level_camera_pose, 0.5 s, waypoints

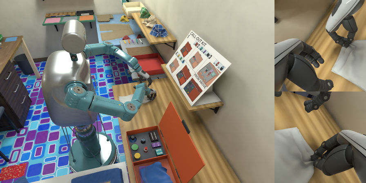R 114 991 1019, 4 100 3, 80 -5 60, 0, tips 16 46 121, 25 52 124, 5 52 123. L 67 932 1135, 4 100 -7, -96 5 26, 44, tips 15 -17 124, 21 -76 125, 4 -76 125. Base. Camera 1012, 0 66 75, 100 0 0
R528748505504600503580495560000t500500500i500500500m500500500 L517733534504600493404505526044t500500500i500500500m500500500 B500500500

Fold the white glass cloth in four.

R526738505500600500578500562000t502519490i495485493m500494497 L518737532498598480404503526044i500501500m500501500
